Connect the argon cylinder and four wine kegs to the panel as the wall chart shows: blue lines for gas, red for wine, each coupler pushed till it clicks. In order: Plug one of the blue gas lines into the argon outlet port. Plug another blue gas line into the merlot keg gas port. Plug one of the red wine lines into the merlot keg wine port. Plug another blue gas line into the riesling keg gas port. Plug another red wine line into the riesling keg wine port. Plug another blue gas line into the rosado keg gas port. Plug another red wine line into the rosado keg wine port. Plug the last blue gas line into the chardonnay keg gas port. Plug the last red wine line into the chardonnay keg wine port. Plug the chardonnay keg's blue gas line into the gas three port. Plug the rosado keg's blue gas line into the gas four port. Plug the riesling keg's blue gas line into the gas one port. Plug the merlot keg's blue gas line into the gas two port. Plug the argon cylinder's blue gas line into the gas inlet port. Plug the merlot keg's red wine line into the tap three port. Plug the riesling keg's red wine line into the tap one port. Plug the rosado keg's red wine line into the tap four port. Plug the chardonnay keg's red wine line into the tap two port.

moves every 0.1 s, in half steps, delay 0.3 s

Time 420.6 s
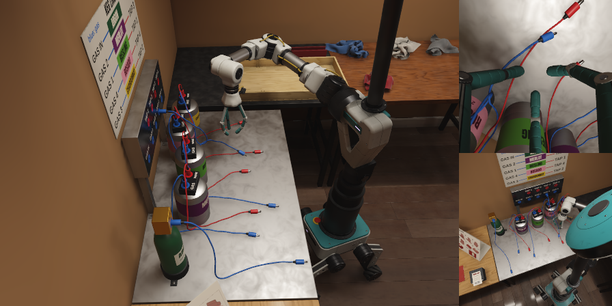C545 R501761542503599489519489402037t500475700i522513699m478512699e547699623

R516604501509558455500
R510584502506532470500
R507560500
R506534499
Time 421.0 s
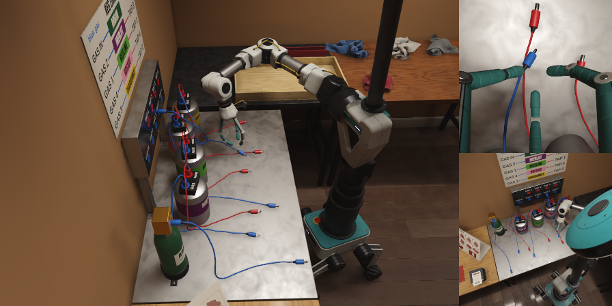C545 R506779542528595487468497405037t500475700i522513699m478512699e543703620

hold
hold
R501498498
hold
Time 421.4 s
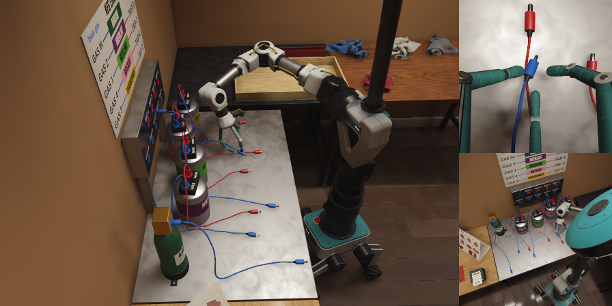C545 R507787542534593486462500408037t500475700i522513699m478512699e541705618

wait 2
R504504498501496506500t500502500i498499500m502499500
R507510497503494509500t500505499i494496499m506497499
R509520497504492512500t500502500i499499500m501500500
R507524497502494511500
R507524497501496508500m498501501
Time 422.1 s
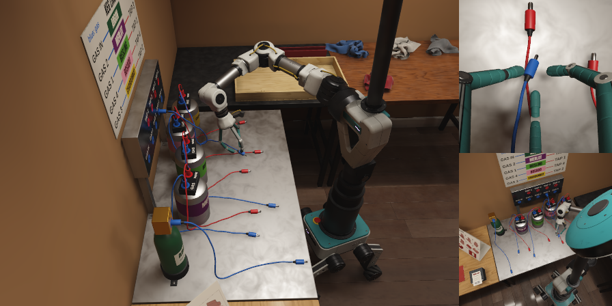C545 R507787542533594487462500407036t500475700i521512699m478512699e541705618

R503520500
R503512500
hold
hold
